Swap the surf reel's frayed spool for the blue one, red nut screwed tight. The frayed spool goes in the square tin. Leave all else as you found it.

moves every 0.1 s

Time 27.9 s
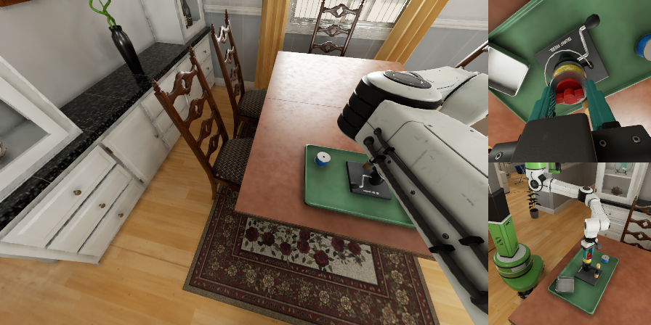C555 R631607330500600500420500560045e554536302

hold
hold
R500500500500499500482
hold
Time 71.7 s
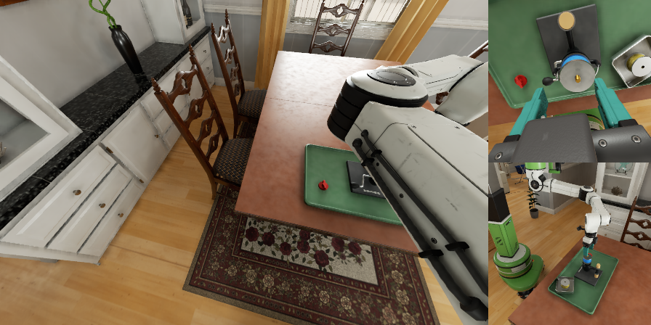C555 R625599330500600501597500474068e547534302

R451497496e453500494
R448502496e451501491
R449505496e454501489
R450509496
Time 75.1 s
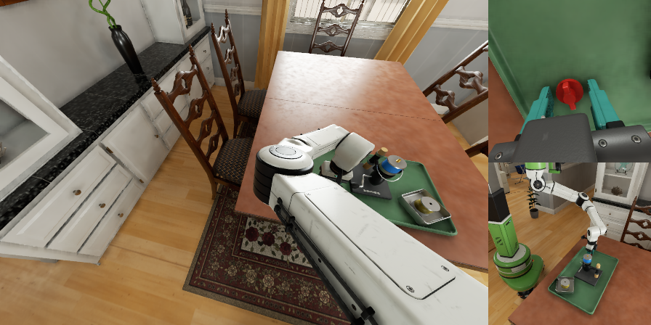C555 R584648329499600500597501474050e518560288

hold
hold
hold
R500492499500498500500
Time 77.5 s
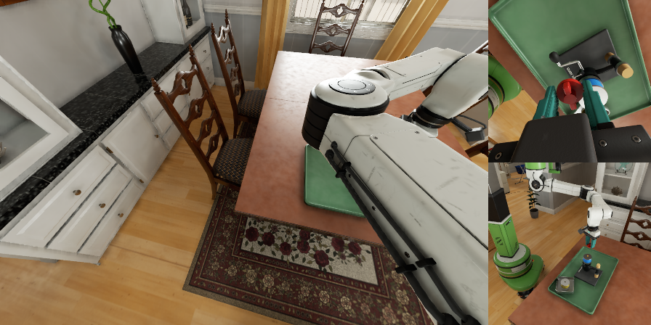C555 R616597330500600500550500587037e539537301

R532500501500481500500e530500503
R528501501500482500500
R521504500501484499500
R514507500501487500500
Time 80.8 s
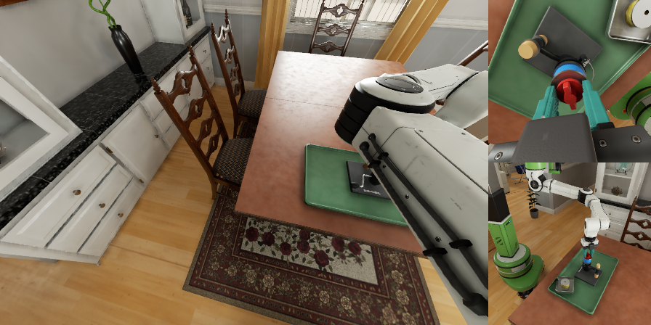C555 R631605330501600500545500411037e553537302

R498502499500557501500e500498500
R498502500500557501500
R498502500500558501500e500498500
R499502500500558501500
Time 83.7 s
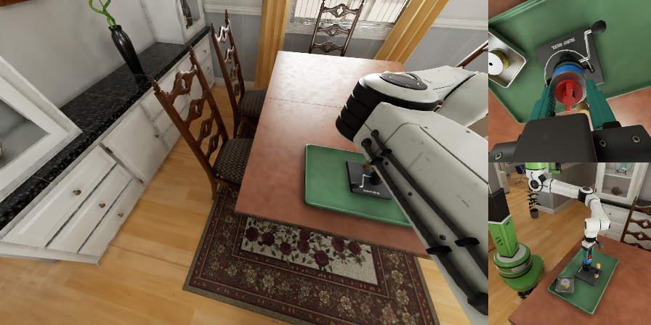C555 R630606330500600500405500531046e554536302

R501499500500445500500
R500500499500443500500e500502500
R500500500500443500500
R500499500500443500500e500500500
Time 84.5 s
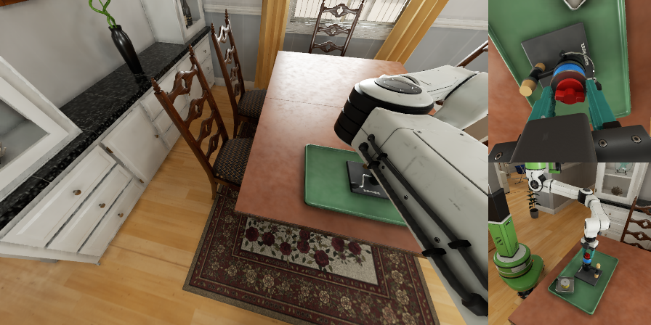C555 R631606330500600500467500406046e553538302

R500500500499443500500
R500499500500443500500
R500500499500443500500e501502500
R500500499500443500500
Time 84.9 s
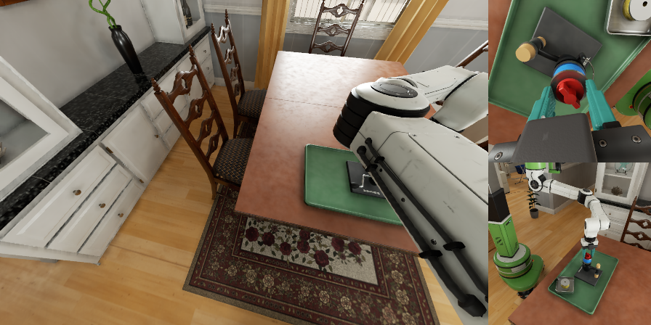C555 R630606330500600500556500417046e553539302

R500499500500443500500
R501500500499443500500e500503499
R500499500500443500500
R500499500500443500500
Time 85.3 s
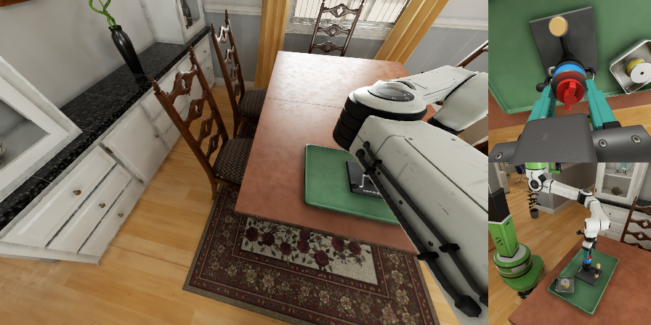C555 R631606330500600500599500485046e553540302

R500500500500443500500e501502500
R500500500500444500500
R500499499500444500500
R500499499500444500500e500504499
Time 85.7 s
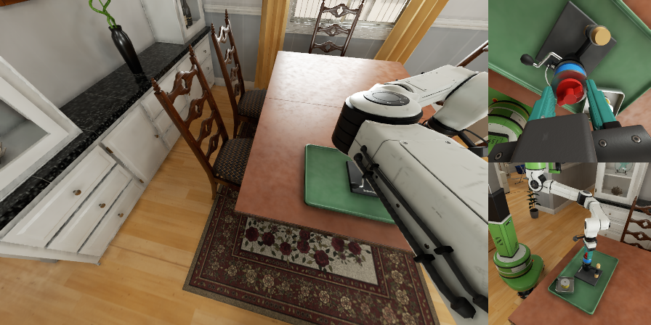C555 R631606330500600500578500562046e553542301

R500500500500450500500
R500500500500459500500
R500500500500474500500
hold
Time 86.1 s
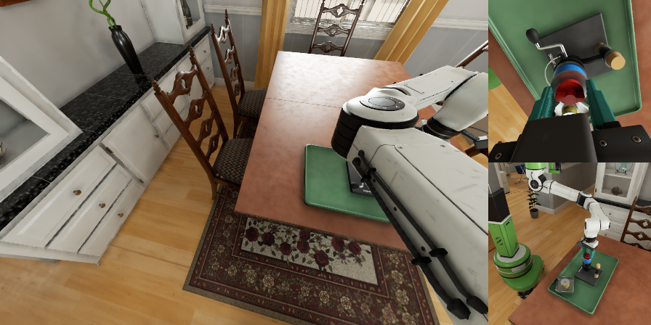C555 R631606330500600500539500592046e554544301

hold
hold
R500500499500500500482
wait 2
R500499500
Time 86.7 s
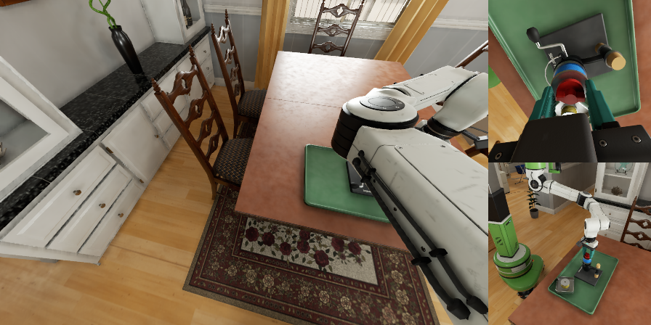C555 R631606330500600500538500592040e554544301

hold
hold
R500499500500506500500
R500499500500519500500e499495501
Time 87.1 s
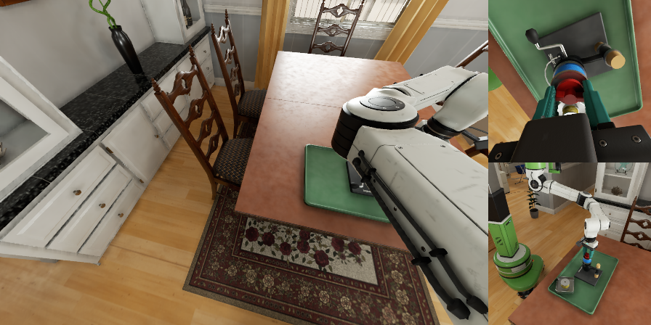C555 R631606330500600500545500590037e554544301

R500499500500533500500
R500499500500546500500
R500499500500553500500e500495501
R500499500500556500500
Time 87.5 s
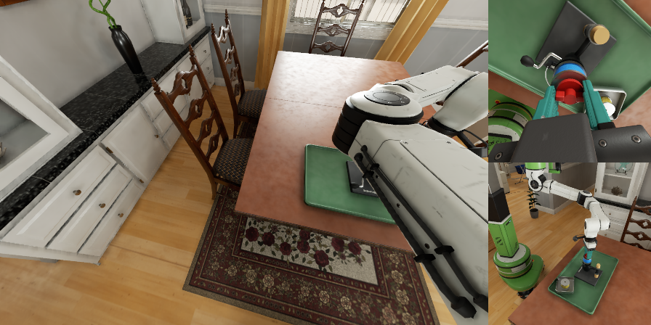C555 R631606330500600500591500542037e554542301

R500499500500557500500e500494501
R500499500500557500500
R500499500500557500500
R500499500500557500500e500495501
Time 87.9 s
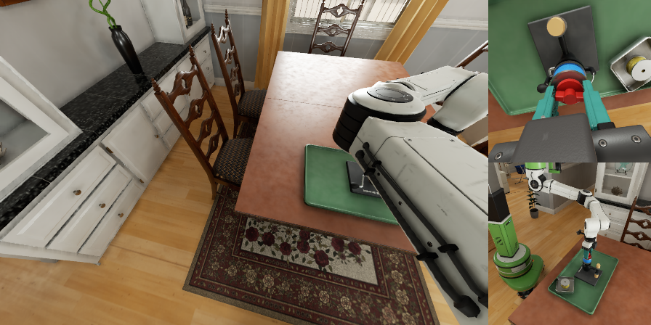C555 R631606330500600500596500471037e554541302

R500499500500557500500
R500499500500557500500
R500499500500557500500e501495501
R500499500500557500500
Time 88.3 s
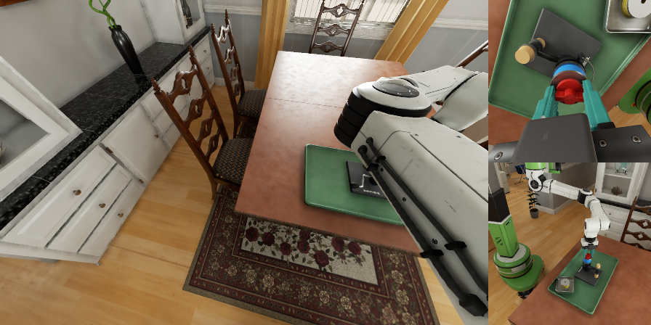C555 R631606330500600500534500406037e554539302

R500499500500557500500
R500499500500557500500e499497500
R500499500500557500500
R500499500500557500500e499496500
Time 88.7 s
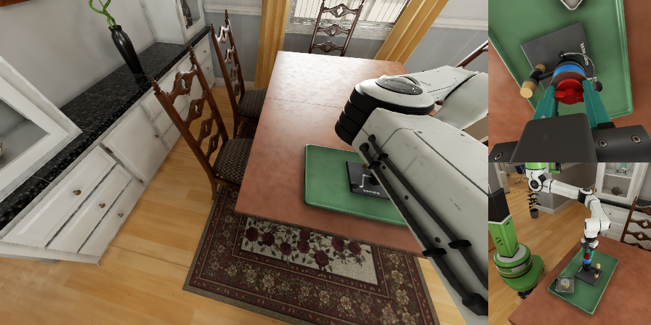C555 R631606330500600500454500411037e554538302

R500499500500557500500
R500499500500557500500e501495501
R500499500500557500500
R500499500500557500500
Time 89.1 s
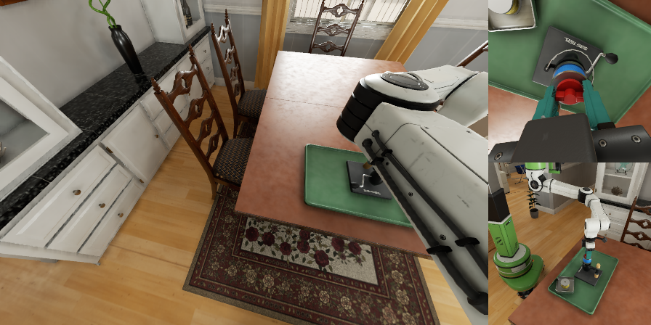C555 R631606330500600500403500474037e554536302

R500499500500557500500e500498500
R500499500500557500500
R500499500500554500500
R500499500500546500500e499497500
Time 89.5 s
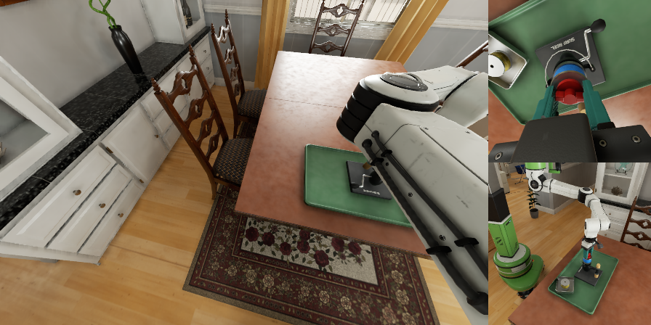C555 R631606330500600500414500550037e554536302

R500499500500533500500
R500499500500517500500
hold
hold
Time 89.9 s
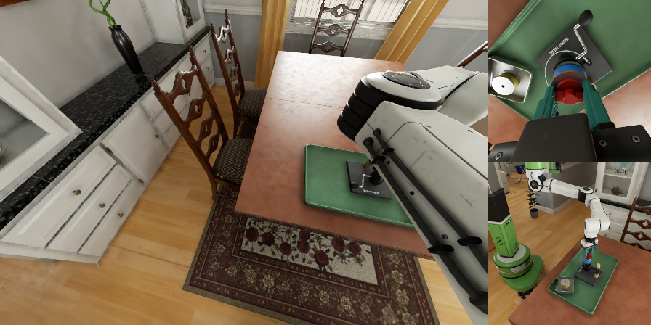C555 R631606330500600500427500568037e554536302

R500499500500500500510
R500499500500500500508
hold
hold
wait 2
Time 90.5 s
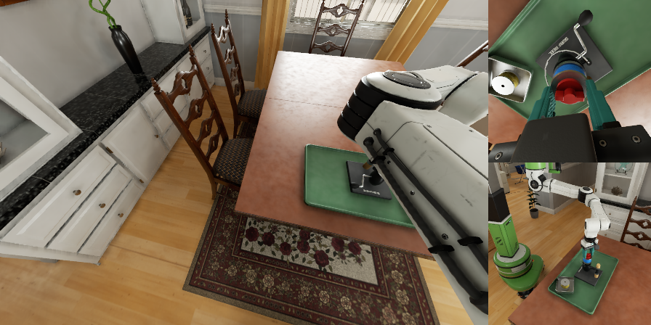C555 R631606330500600500427500568045e554536302

R500500499500499500500
R500500499500489500500
R500500500500474500500
R500500500500460500500e500500500
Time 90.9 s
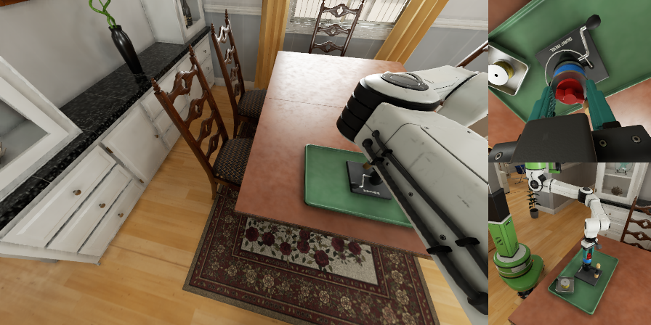C555 R631606330500600500412500548045e554536302

R500500500500450500500
R500499499500445500500e499500500
R500500499500443500500
R500499500500443500500
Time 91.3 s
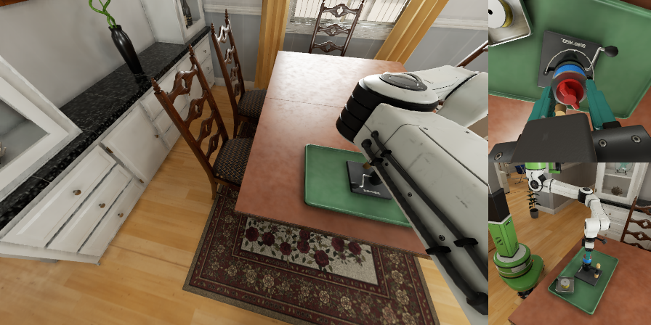C555 R631606330500600500404500471045e554536302

R500500500500443500500e501502500
R500500500500443500500
R500499500500443500500e500500500
R500500500500443500500
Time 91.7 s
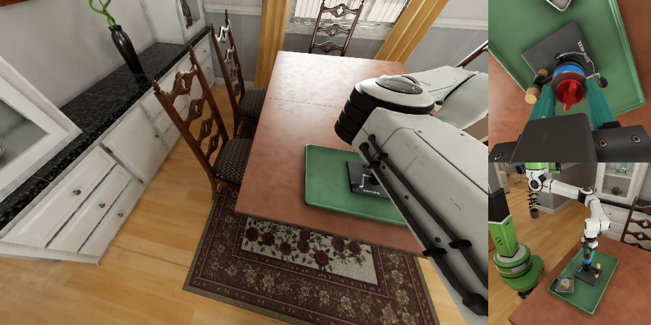C555 R631606330500600500457500410045e554538302

R500499500500443500500e500501500
R500500499500443500500
R499499500500443500500e500501500
R500500500499443500500
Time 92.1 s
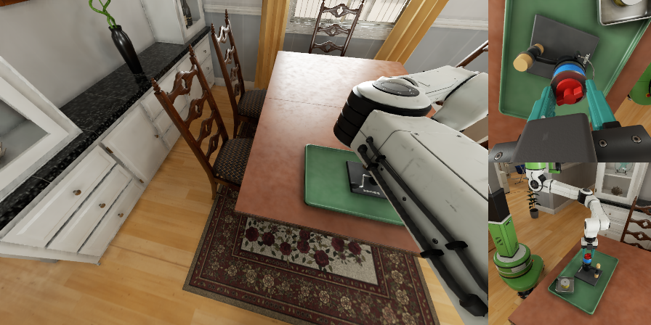C555 R631606330500600500528500404045e553538302

R500500500499443500500
R500500499500443500500e501502500
R500499500500443501500
R500499500500443500500
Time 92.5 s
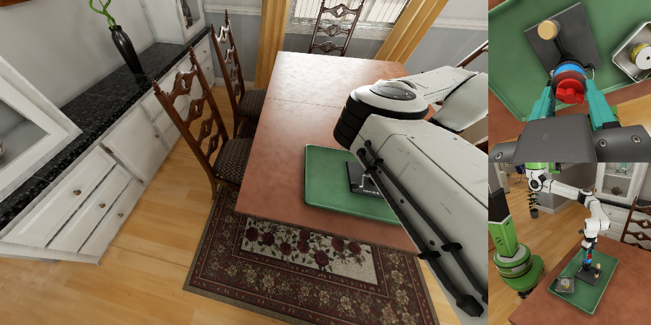C555 R631606330500600500594500465045e554540302

R500500500500443500500e501503500
R500500499500443500500
R500499499500443500500
R500499500500443500500e499503499
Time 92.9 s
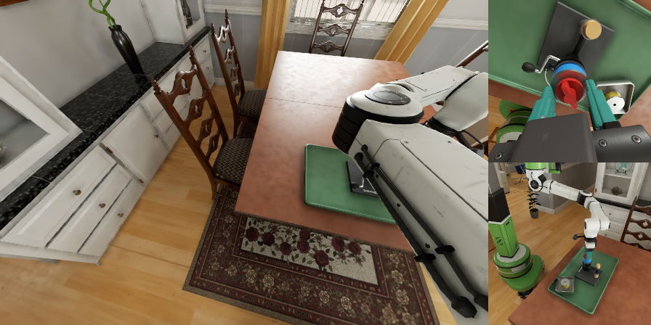C555 R631606330500600500593500536045e554542301

R500500500500444500500
R500500500500451500500
R500500499500460500500e500501500
R500499500500475500500
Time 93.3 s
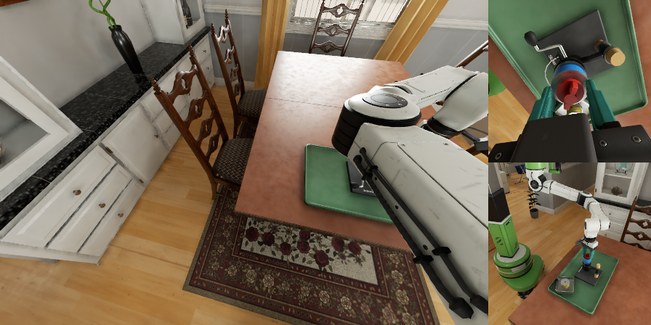C555 R631606330500600500543500590045e554543301

R500499500500489500500
hold
R500500500
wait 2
R500500500500501500482
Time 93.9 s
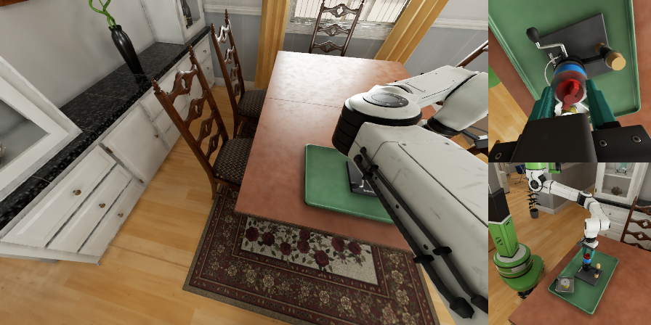C555 R631606330500600500538500592045e554543301

hold
hold
R500499499
hold
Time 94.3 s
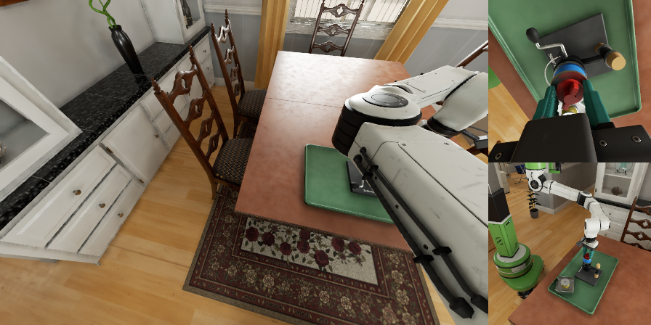C555 R631606330500600500539500592037e554543301

hold
hold
R500499500500511500500
R500499500500526500500
R500499500500540500500
